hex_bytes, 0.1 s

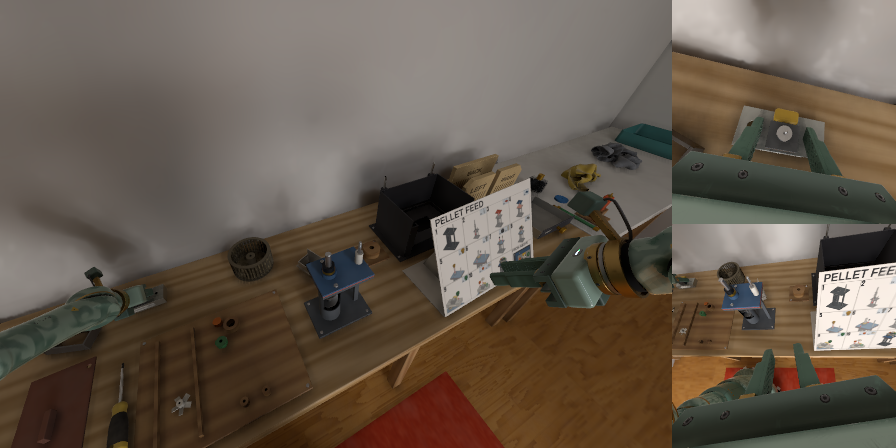R 283 349 261, -40 76 51, 79 0 62, 27. L -583 662 410, -29 75 60, 90 0 44, 56. Base. Camera 698, 0 67 74, 100 0 0

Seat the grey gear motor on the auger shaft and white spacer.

800800800800800800C07800800800800800800BEC800800800
